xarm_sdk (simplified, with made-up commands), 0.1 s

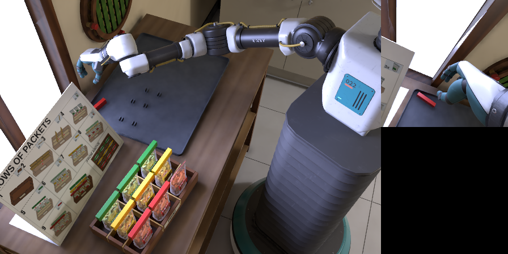R 439 -748 992, 21 -13 -97, 26 -95 18, 33, tips 15 23 124, 23 70 125, 6 70 125, -10 40 66, -22 39 59. Base. Camera 872 177 2044, -41 -41 -82, -71 71 0
arm.set_servo_cartesian([438.7, -747.9, 991.5, 169.3, -9.7, 17.4])
arm.set_gripper_position(288)
arm.move_thumb(14.8, 22.7, 124.3)
arm.move_index(23.3, 70.3, 125.1)
arm.move_middle(5.8, 70.3, 125.0)
arm.move_ring(-9.7, 40.2, 65.8)
arm.move_little(-21.6, 38.9, 59.5)
base.move(0.0, 0.0, 0.0)

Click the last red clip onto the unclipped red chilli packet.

arm.set_servo_cartesian([434.7, -750.8, 991.4, 169.4, -10.0, 17.4])
arm.move_thumb(14.7, 22.9, 124.2)
arm.move_index(23.3, 70.2, 125.0)
arm.move_middle(6.3, 69.8, 125.0)
arm.move_ring(-9.7, 40.3, 66.6)
arm.move_little(-21.4, 38.9, 59.5)
base.move(1.4, 0.3, -0.3)
